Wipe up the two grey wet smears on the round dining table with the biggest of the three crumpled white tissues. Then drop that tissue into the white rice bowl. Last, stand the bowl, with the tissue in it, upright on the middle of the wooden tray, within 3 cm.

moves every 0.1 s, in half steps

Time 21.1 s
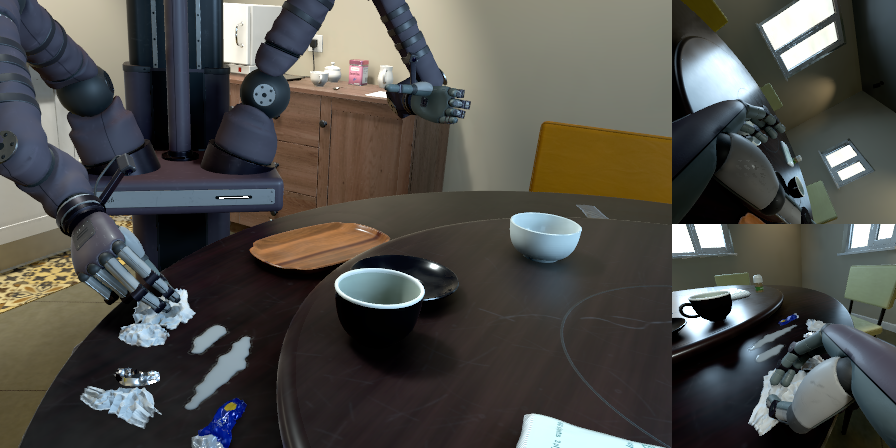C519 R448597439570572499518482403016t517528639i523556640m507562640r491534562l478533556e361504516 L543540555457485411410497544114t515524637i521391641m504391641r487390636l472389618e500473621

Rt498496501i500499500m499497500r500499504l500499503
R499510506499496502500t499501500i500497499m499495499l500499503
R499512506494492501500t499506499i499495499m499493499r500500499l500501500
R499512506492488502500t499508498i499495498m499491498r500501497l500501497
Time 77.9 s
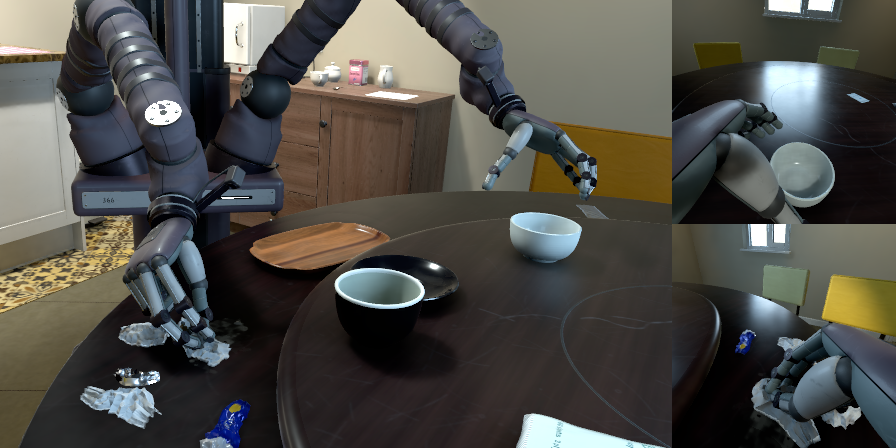C519 R464596412545581462458482411000t514538640i524543641m506550642r491535560l477535554e404511521 L583567490485576436406510534114t515531634i521384637m504384637r488383632l471382614e511483589

R499498497l500499501
R501498498
R499498497
R499498497
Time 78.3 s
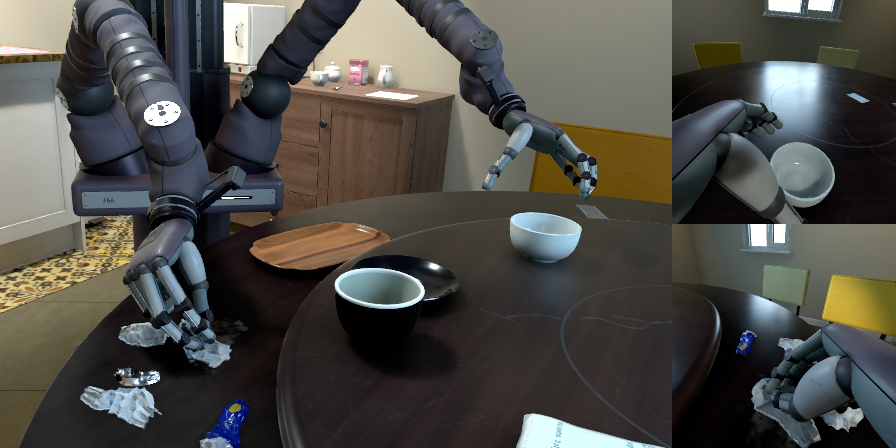C519 R465596412545581462458482411000t514538640i524543641m506550642r491535560l477534554e404512521 L583567490485576436406510534114t515531634i521384637m504384637r488383632l471382614e511483589

R499498497
R499498497
R499498497
R499498497 L497498501
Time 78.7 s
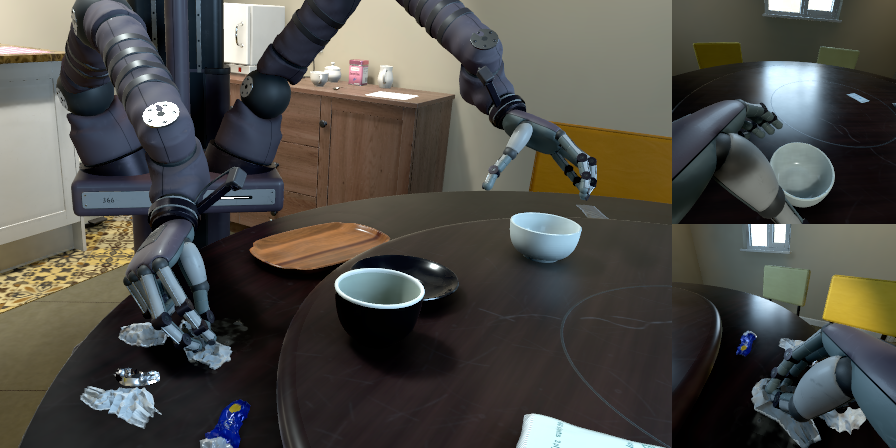C519 R465596411545581462458482411000t514538640i524543641m506550642r491535560l477534555e403513520 L583567490485576436406510534114t515531634i521384637m504384637r488383632l471382614e511483589

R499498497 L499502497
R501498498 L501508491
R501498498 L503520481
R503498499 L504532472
